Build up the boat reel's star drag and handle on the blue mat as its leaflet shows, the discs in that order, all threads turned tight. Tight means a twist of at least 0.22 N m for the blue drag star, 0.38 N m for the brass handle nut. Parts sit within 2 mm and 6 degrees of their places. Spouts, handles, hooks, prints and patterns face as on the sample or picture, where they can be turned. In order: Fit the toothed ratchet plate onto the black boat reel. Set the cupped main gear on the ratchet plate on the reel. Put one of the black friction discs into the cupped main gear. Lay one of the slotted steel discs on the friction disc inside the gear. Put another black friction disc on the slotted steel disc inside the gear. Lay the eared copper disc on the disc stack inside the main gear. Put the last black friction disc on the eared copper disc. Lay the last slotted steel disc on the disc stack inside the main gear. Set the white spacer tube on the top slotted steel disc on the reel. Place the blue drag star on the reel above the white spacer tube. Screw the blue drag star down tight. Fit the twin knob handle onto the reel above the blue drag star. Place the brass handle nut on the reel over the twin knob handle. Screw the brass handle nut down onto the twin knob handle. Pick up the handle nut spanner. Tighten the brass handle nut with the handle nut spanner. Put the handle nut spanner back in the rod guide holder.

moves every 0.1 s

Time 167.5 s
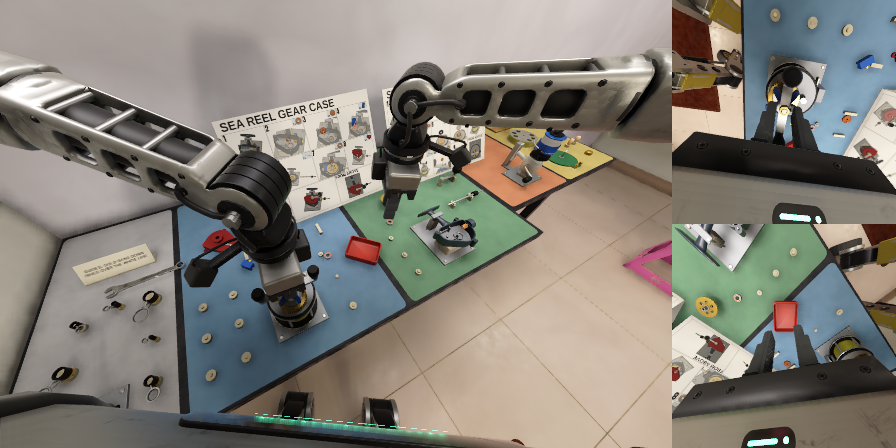C550 R527583329500600500491500400027e590518294 L480591291500600500453500588022e412515303 E504550

L500500500500451500500
L500500500500456500500
L500500500500464500500e500499500
L500500500500480500500
L500500500500494500500
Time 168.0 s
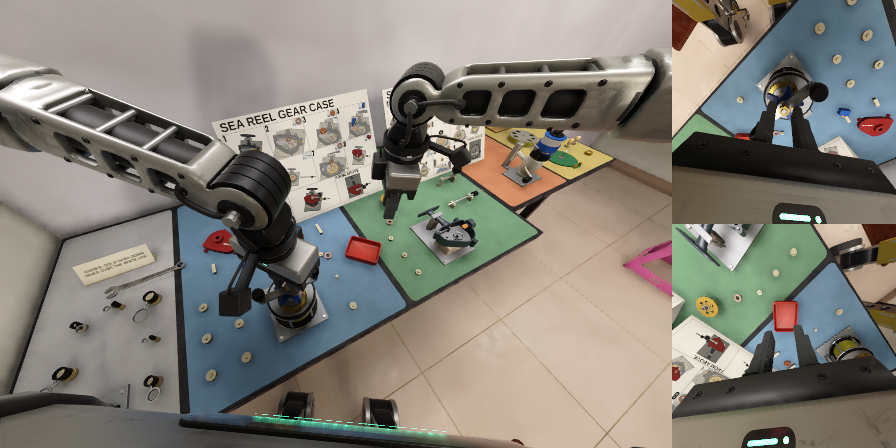C550 R527584329500600500491500400027e590518294 L480591291500600500411500545022e412515303 E504550

L500500500500499500500
hold
hold
L500500500500500500478
hold
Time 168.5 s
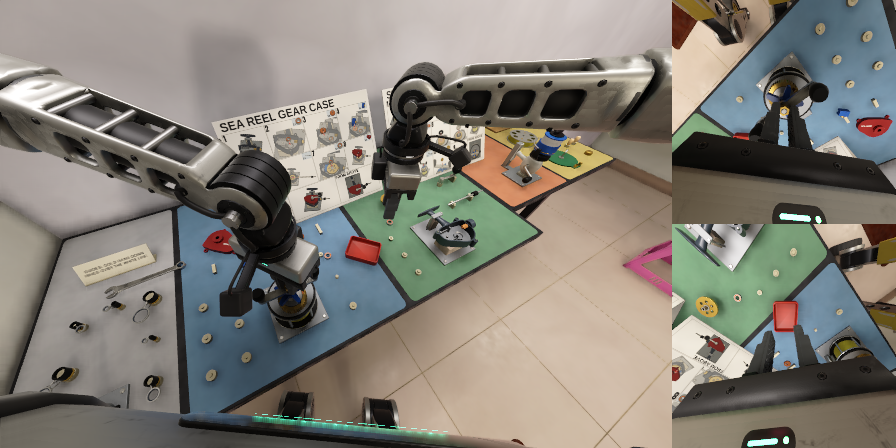C550 R527584329500600500491500400027e590518294 L480591291500600500410500545012e412515303 E504550

hold
hold
L500500500500503500500
L500500500500516500500
L500500500500532500500
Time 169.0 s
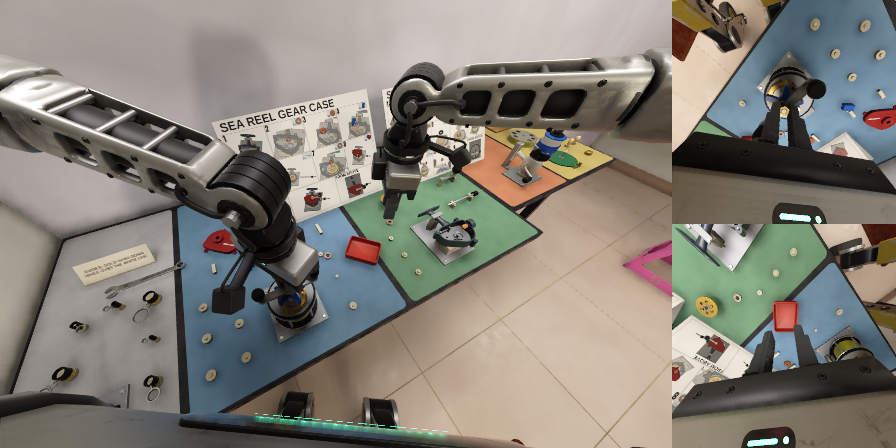C550 R527584329500600500491500400027e590518294 L480591291500600500416500554012e412515303 E504550

L500500500500544500500
L500500500500551500500e501497500
L500500500500554500500
L500500500500554500500
L500500500500554500500e500498500
